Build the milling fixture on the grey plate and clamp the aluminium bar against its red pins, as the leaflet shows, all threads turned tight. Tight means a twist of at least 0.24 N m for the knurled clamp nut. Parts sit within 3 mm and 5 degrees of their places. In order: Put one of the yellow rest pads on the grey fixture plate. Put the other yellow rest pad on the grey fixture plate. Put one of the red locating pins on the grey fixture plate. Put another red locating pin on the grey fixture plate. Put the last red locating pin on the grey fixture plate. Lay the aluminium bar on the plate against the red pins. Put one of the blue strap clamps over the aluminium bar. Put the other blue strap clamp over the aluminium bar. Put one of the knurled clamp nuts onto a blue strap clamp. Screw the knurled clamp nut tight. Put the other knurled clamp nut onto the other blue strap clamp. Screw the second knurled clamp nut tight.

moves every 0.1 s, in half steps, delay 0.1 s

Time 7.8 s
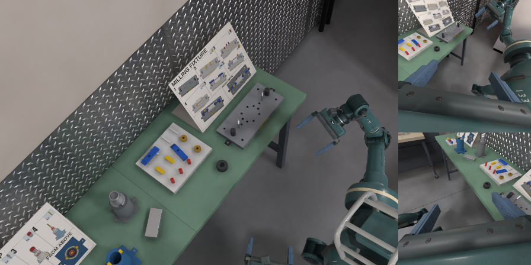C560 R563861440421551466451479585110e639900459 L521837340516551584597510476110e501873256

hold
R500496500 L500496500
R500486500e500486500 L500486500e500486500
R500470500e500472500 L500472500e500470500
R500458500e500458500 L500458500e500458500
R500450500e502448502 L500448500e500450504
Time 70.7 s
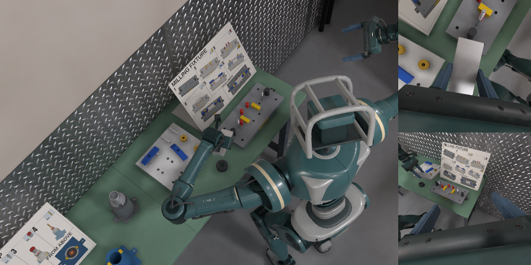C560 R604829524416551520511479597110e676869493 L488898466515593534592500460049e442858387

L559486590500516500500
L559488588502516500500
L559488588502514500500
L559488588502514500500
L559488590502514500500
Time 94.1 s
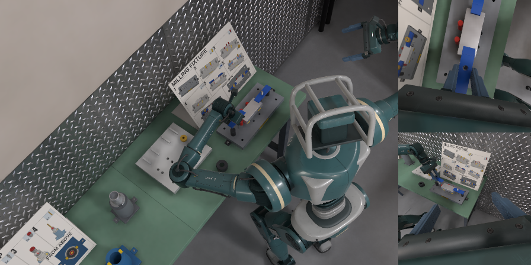C560 R604829524416551520511479597110e676869493 L500901492524592529577500436026e447863413

L500508496
L500508498
L500510498
L500510500
L498510500
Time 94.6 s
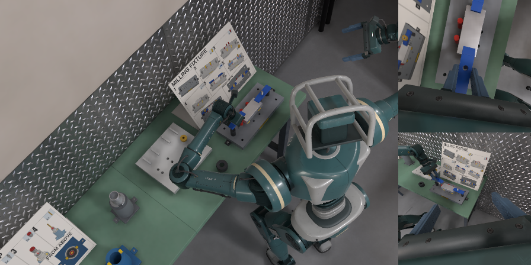C560 R604829524416551520511479597110e676869493 L500903492525592530577500436026e447865412

L498512500
L498510500
L498510500
L498510500
L498510500
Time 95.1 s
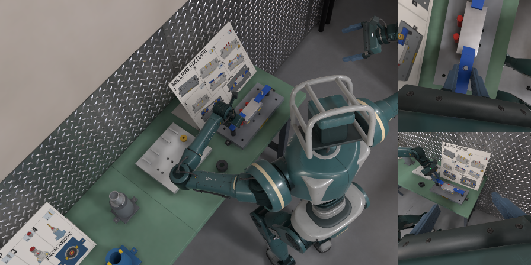C560 R604829524416551520511479597110e676869493 L501906492525592529577500436026e448866412

L498510500
L498510500
L498508500
L498508500
L498510500
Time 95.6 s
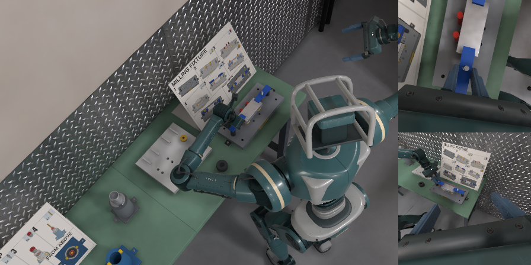C560 R604829524416551520511479597110e676869493 L501909492525592529577500436026e448867412

L498510500
L498510500
L498508500
hold
hold
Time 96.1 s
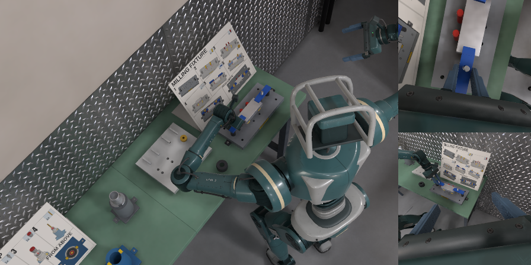C560 R604829523416551520511479597110e676869493 L501911492525592529577500436026e448868412

L500500500
hold
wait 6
L500498500500500500510
L500500500
hold
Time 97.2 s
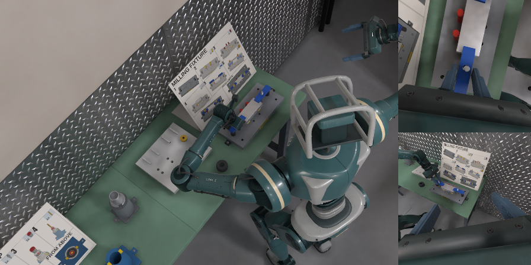C560 R604829524416551520511479597110e676869493 L501911492524592529577500436036e448868412

hold
hold
L500496500
L498488500
L498464500498494500500
L498436500496484502500
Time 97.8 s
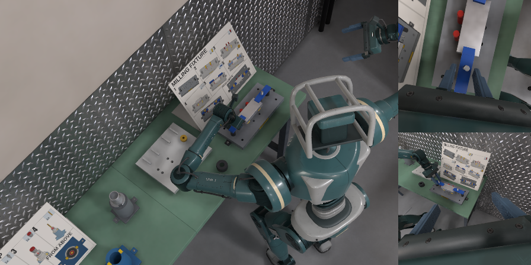C560 R604829524416551520511479597110e676869493 L500908492524593529578500437036e448866412

L496414500494476504500
L492404502494472506510
L478410507492468504500
L459424512490466503500
L435444518490466503500
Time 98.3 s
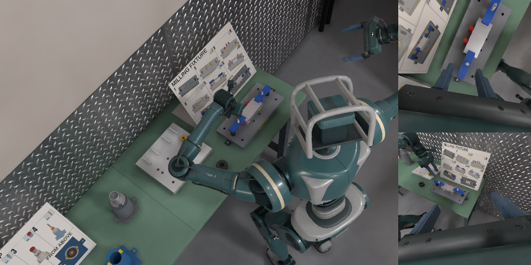C560 R604829523416551520511479597110e676869493 L495885493513595528592499460046e447855418

L414466523492468504500
L404482526492468504500
L400490528492468502500
L400494530492470502500
L398494530492470502500
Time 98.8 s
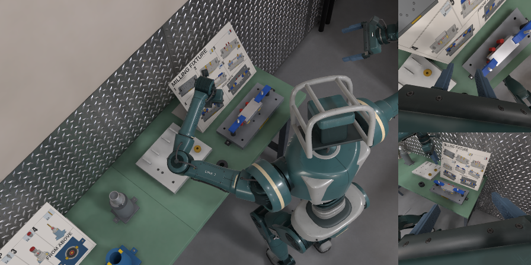C560 R604829524416551520511479597110e676869493 L470879500503597522599499489046e448849420

L400494526492470502500
L401496520492470502500
L412502501490468501500
L425510473490466501500
L445522445492466500500
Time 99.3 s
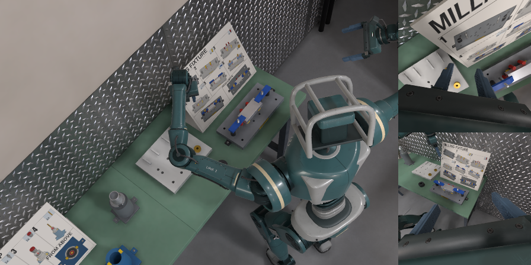C560 R604829524416551520511479597110e676869493 L444879501498599513598500522046e449846422

L465534420492466498500
L481548419492466498500
L488566431490466497500
L493584455490468495500
L497596476490468495500
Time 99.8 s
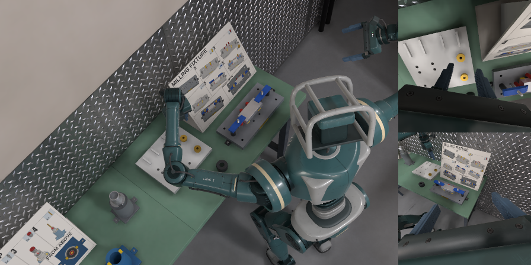C560 R604829523416551520511479597110e676869493 L440894484498600505588499548046e444853407

L501598490492470496500
L500590496494474496500
L500570498496482498500
L500546500498492500500
L500524500
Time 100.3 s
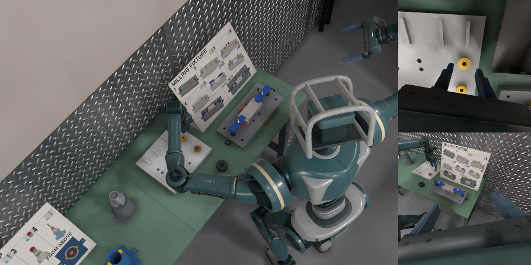C560 R604829524416551520511479597110e676869493 L440915483500600500576500564046e445861408

L500508500
L500502500
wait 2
L500504500
L498512500
L496520500
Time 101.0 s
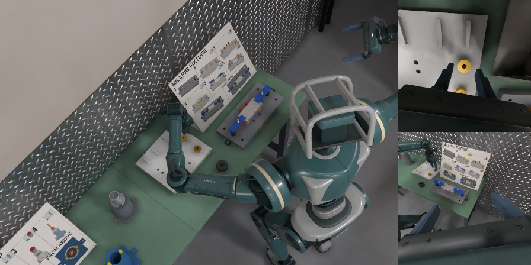C560 R604829524416551520511479597110e676869493 L440917483500600500577500564046e445862408

L496524500
L498522500
L500518500500500500475
L500514500
L500508500
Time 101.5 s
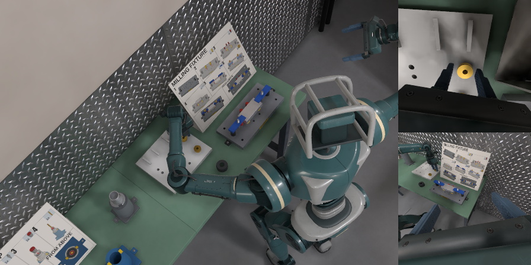C560 R604829524416551520511479597110e676869493 L439922483500600500577500564038e446864408

hold
hold
L500490500
L500476500500498500500
L500450500500494500500
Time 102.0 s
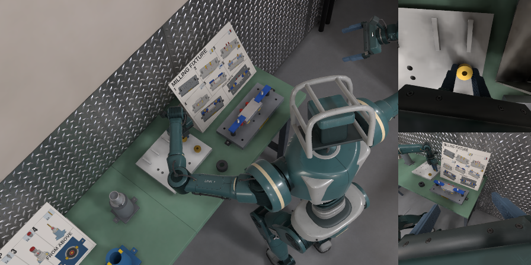C560 R604829524416551520511479597110e676869493 L439921483500600500576500564030e446863408

L502428500500488500500
L504408504500484500500
L512402507500482498500
L535412518500480500500
L560430530500478500500e506470534
